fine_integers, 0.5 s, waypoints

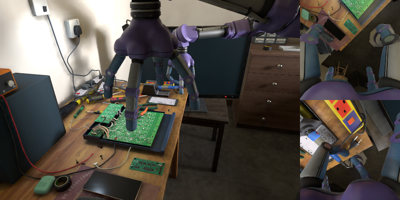R 462 -575 54, 0 0 -100, -96 28 0, 13, tips 0 -16 163, 146 0 158, 0 16 163, -146 0 158. L 737 -15 286, 0 0 -100, -47 -88 0, 195, tips 0 110 179, 110 0 179, 0 -110 179, -110 0 179. Camera 805 399 506, -15 -87 -48, -98 18 -3
46194,-57491,5382,-18848,25112,5,1314,0,-1636,16282,14581,-1,15754,0,1638,16254,-14582,-2,15754,73732,-1496,28581,-30468,7645,-12,19540,0,10979,17881,10987,0,17877,0,-10987,17877,-10987,-1,17877

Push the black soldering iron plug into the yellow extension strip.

46126,-57439,3880,-18834,25112,-35,1679,0,-1836,16282,14650,-1,15756,0,1838,16254,-14653,-2,15753,73728,-1499,28596,-30467,7646,-14,19540,0,10979,17881,10987,0,17877,0,-10987,17877,-10987,-1,17877
